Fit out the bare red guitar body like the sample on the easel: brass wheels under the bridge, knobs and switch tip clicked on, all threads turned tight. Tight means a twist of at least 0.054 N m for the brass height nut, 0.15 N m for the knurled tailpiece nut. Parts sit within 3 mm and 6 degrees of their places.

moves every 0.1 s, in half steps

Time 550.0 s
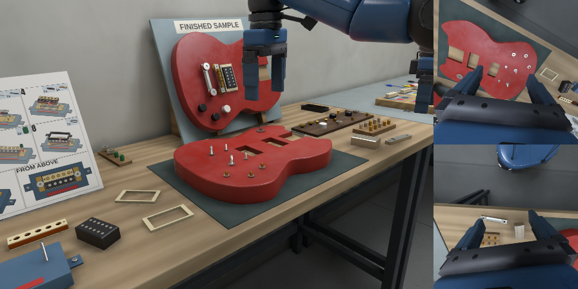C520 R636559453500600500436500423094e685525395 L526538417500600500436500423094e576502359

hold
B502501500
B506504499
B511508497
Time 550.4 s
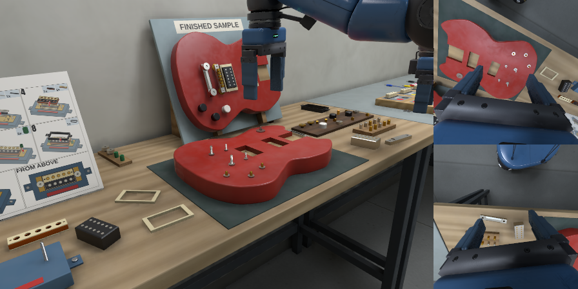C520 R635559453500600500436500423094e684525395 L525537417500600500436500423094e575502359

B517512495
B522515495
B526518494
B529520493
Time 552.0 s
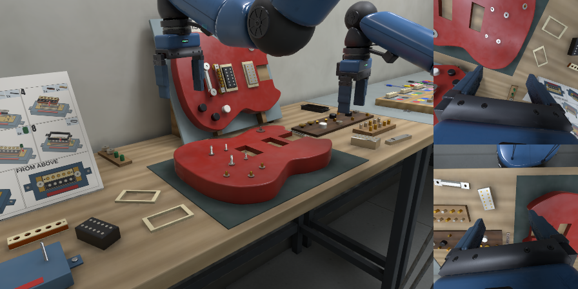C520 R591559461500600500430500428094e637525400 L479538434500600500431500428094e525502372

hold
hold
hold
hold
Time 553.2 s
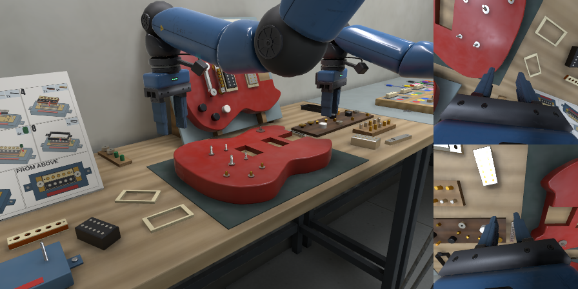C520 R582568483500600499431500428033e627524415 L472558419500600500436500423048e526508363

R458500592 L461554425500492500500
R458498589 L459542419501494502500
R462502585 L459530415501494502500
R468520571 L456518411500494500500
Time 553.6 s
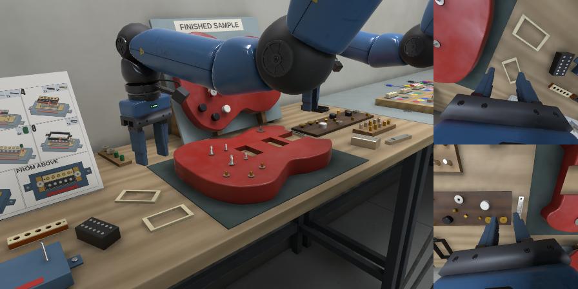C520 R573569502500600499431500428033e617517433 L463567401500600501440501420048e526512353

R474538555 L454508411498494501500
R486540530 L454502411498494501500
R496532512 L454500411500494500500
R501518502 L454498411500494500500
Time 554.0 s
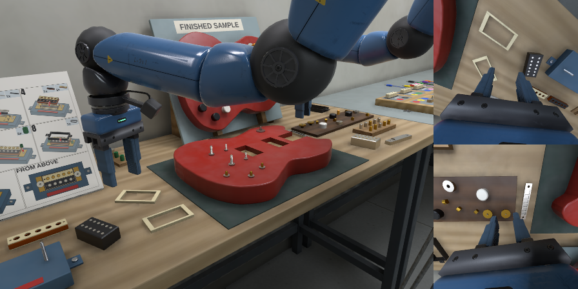C520 R571576508500600499431500428033e613512440 L453568384500600500443500417048e523514345

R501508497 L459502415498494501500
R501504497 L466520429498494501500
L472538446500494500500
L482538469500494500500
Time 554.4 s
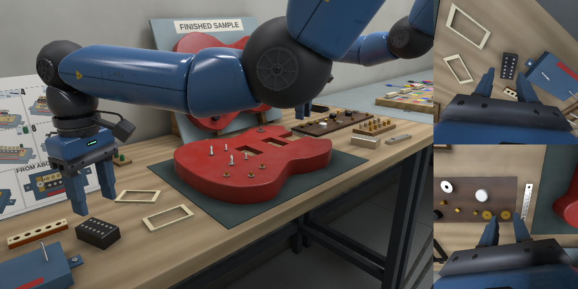C520 R571577508500600500431500428033e613513440 L445573367500600500448501415048e520513340

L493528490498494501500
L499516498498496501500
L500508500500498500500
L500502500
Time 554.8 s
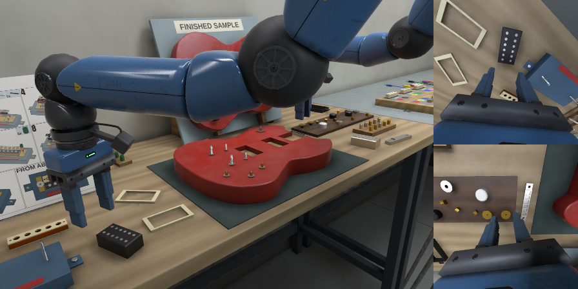C520 R571577508500600500431500428033e613513440 L444577367500600500450500413048e519513339

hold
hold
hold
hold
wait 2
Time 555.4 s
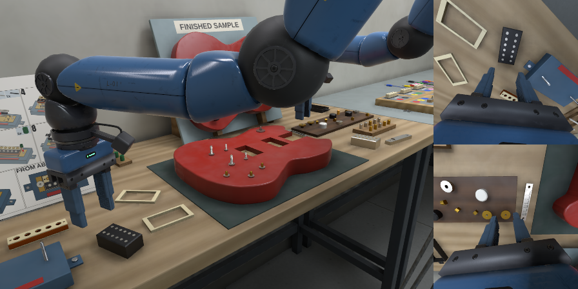C520 R571577508500600500431500428033e613513440 L444577367500600500450500413048e519513339

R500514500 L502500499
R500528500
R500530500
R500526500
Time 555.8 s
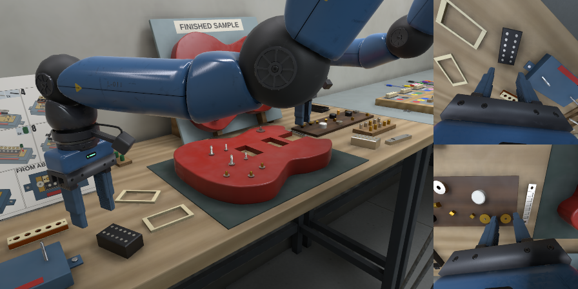C520 R571582508500600500431500428033e612512441 L444577367500600500450500413048e519513339

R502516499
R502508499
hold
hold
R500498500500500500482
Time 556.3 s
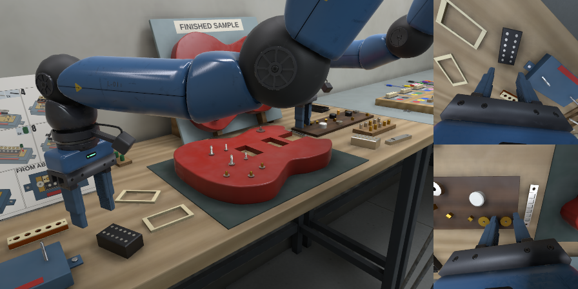C520 R571585508500600500431500428033e612512441 L444577367500600500450500413048e519513339

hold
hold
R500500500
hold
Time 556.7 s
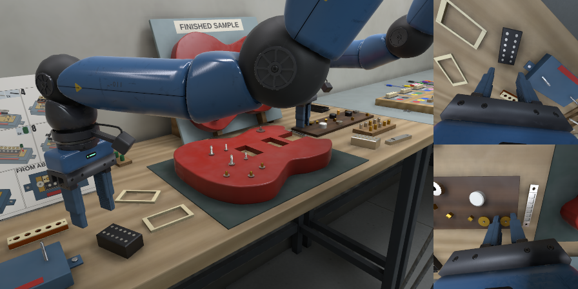C520 R571585508500600500431500428022e612512441 L444577367500600500450500413048e519513339

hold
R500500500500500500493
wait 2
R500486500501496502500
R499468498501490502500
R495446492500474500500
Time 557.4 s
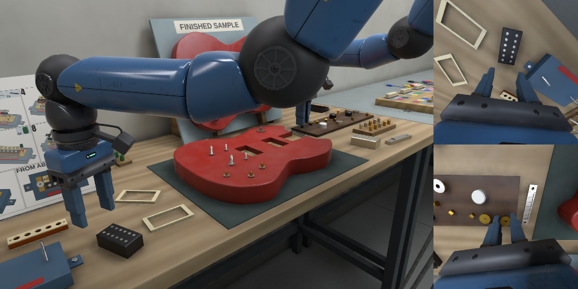C520 R571581508499600500433500426022e613513440 L444577367500600500450500413048e519513339

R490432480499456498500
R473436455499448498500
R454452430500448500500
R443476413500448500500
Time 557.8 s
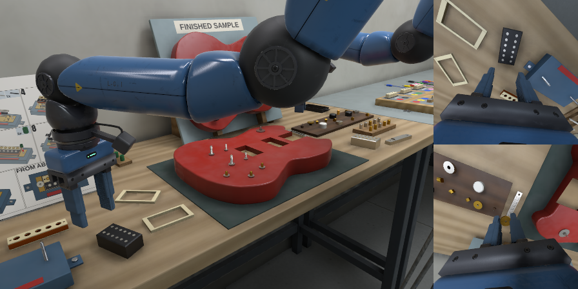C520 R565568499500600501464500407022e612515434 L445577367500600500450500413048e519513339

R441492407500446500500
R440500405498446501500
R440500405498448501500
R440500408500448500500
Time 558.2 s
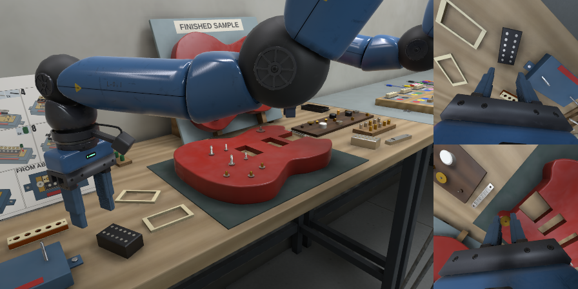C520 R551567478500600500504501400022e611518425 L444577367500600500450500413048e519513339

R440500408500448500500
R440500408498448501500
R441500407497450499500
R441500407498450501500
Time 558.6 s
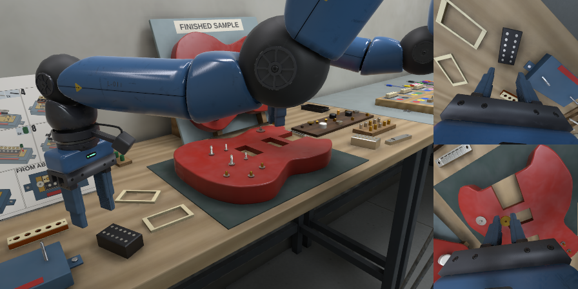C520 R540568460500600500538500408022e607518418 L444577367500600500450500413048e519513339

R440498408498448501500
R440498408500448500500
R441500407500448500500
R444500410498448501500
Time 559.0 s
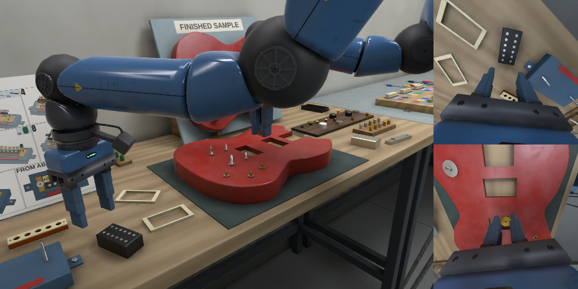C520 R525568437500600500575500433022e600517413 L444577367500600500450500413048e519513339

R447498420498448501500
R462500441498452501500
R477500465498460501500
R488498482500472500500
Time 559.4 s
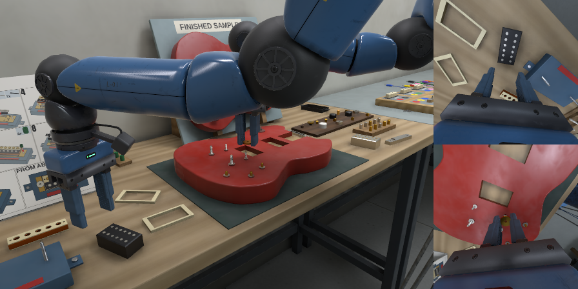C520 R516568424500600500593500464022e594514409 L444577367500600500450500413048e519513339

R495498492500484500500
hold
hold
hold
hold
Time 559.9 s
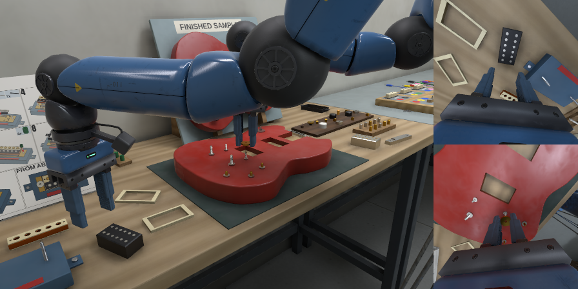C520 R515568423500600500596500471022e594514409 L444577367500600500450500413048e519513339

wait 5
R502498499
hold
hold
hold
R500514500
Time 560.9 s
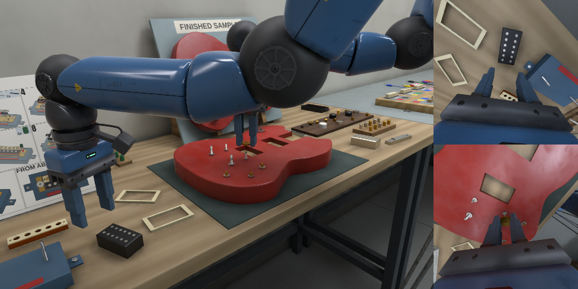C520 R515568422500600500596500471022e594514409 L444577367500600500450500413048e519513339

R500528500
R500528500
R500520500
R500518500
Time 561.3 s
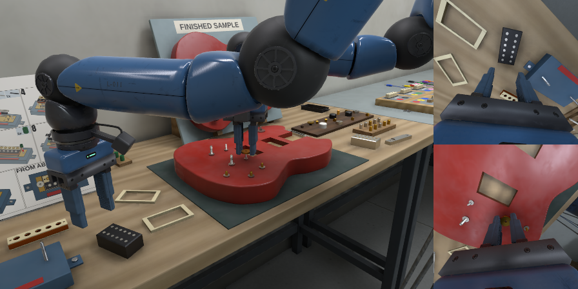C520 R515573423500600500596500471022e594514409 L444577367500600500450500413048e519513339

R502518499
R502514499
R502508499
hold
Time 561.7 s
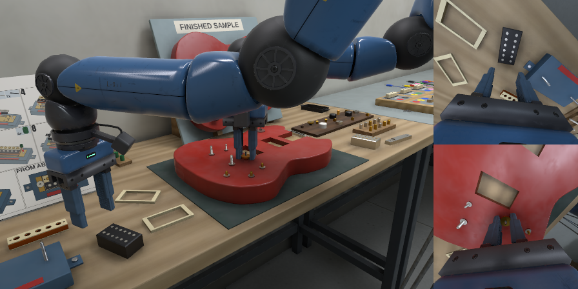C520 R515576423500600500596500471022e594514409 L444577367500600500450500413048e519513339

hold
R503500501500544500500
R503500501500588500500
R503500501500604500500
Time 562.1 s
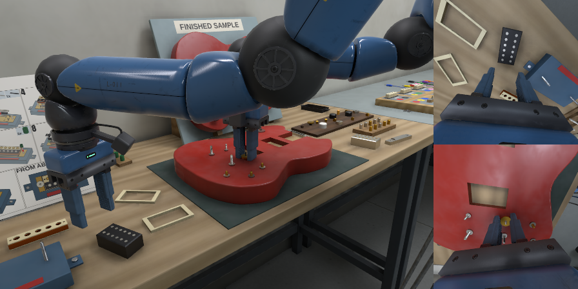C520 R515576423500600500581500442022e594514409 L444577367500600500450500413048e519513339

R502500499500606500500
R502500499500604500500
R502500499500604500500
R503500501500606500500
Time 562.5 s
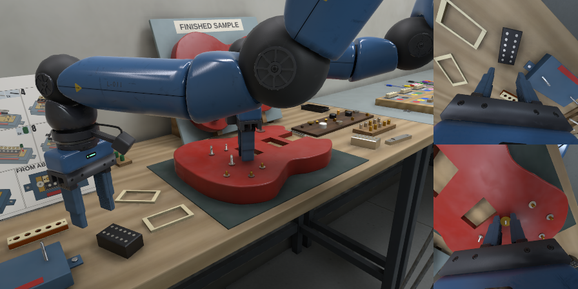C520 R515576422499600500505500400022e594514408 L444577367500600500450500413048e519513339

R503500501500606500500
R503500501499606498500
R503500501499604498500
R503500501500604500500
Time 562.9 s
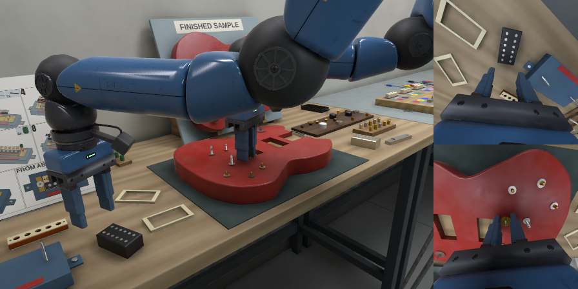C520 R515576422500600500440500420022e594514408 L444577367500600500450500413048e519513339

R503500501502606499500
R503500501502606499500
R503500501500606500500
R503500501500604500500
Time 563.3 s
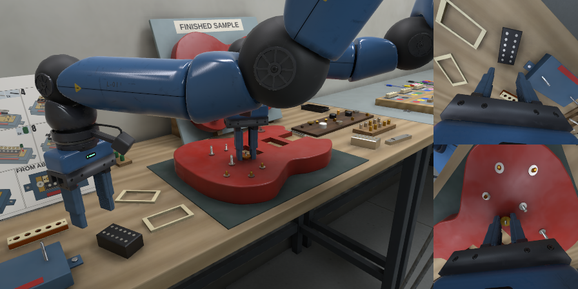C520 R515576422500600500400500498021e594514408 L444577367500600500450500413048e519513339

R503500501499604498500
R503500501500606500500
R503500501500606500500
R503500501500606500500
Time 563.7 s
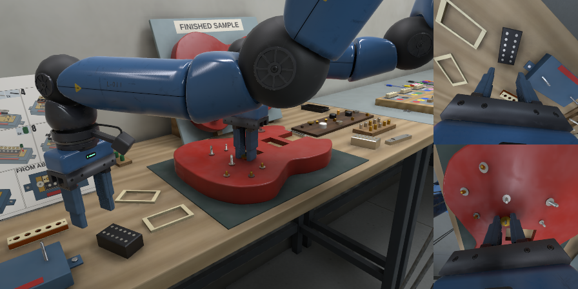C520 R515576422500600500429500570021e594514408 L444577367500600500450500413048e519513339

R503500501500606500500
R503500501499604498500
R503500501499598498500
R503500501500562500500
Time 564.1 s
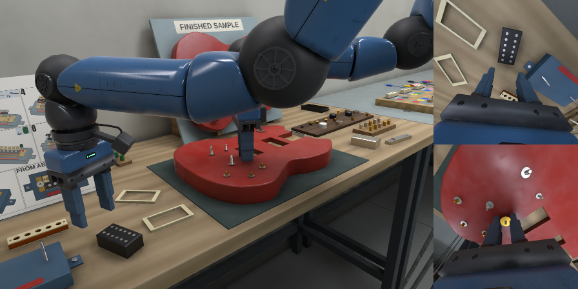C520 R515576422500600500494500600021e594514409 L444577367500600500450500413048e519513339

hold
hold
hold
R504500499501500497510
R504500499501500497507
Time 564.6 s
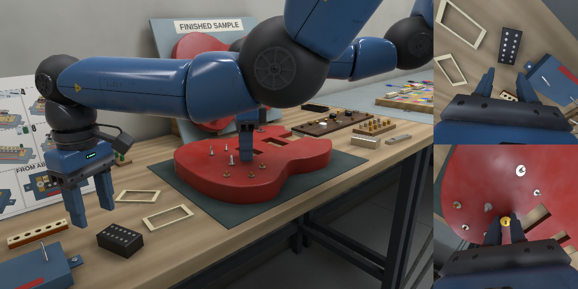C520 R515576422500600500499500600021e594514408 L444577367500600500450500413048e519513339

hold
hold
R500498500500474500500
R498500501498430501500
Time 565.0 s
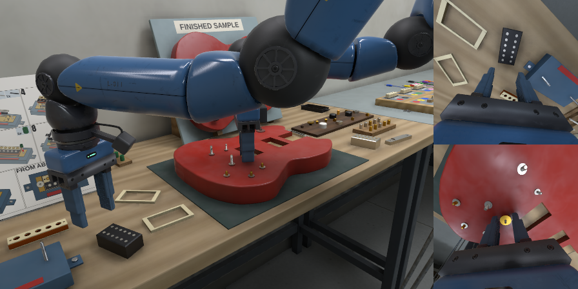C520 R515576422501600500496500600030e594514408 L445577367500600500450500413048e519513339

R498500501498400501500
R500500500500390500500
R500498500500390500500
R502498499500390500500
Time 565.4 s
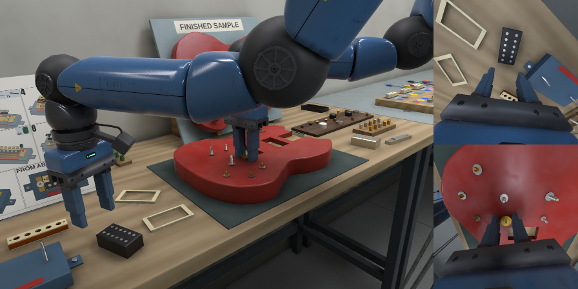C520 R515576423500600500423500563028e594514408 L444577367500600500450500413048e519513339

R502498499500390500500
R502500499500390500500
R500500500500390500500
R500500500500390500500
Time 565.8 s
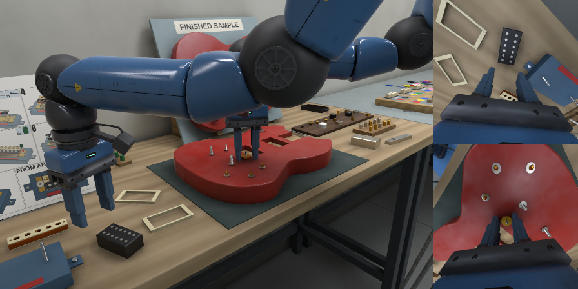C520 R515576422500600501401500485028e594514408 L444577367500600500450500413048e519513339

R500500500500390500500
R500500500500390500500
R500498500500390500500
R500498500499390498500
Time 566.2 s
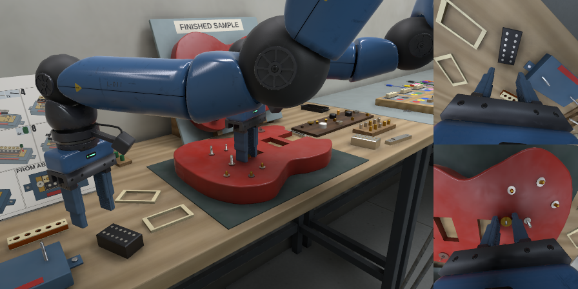C520 R515576422500600501436500423028e594514408 L444577367500600500450500413048e519513339

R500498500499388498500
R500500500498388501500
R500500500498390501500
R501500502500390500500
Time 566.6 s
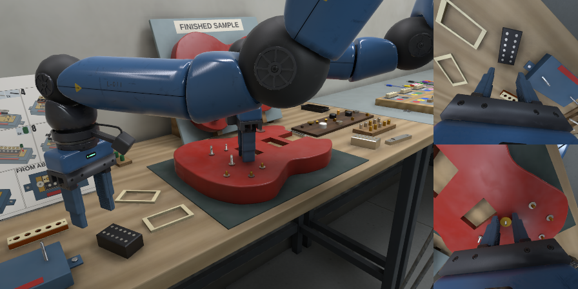C520 R515576422500600500526500403028e594514409 L444577367500600500450500413048e519513339

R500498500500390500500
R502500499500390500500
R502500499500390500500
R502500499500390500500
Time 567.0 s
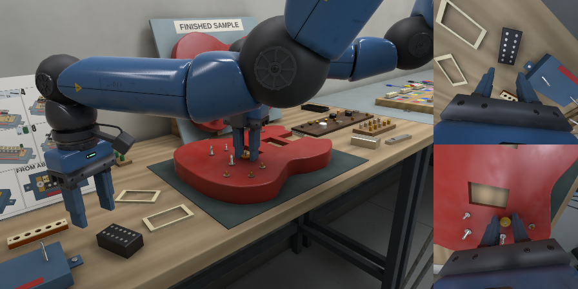C520 R515576423500600500589500454028e594514409 L444577367500600500450500413048e519513339

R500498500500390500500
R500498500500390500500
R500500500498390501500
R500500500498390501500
